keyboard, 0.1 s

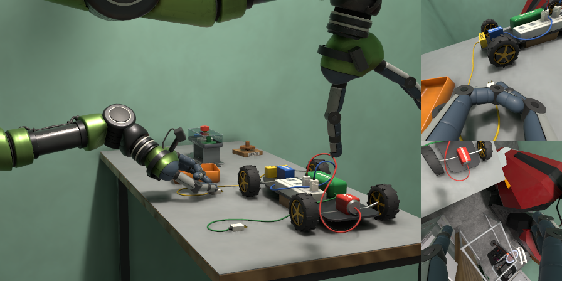R 251 142 864, 44 89 12, 89 -45 3, 126, tips 0 -75 146, 12 74 147, -12 74 147. L -3 331 1251, 85 45 26, 12 31 -94, 0, tips 0 15 147, 12 22 97, -12 -25 146. Camera 359, 0 19 98, 100 0 0

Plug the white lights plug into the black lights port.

L> d1 f3
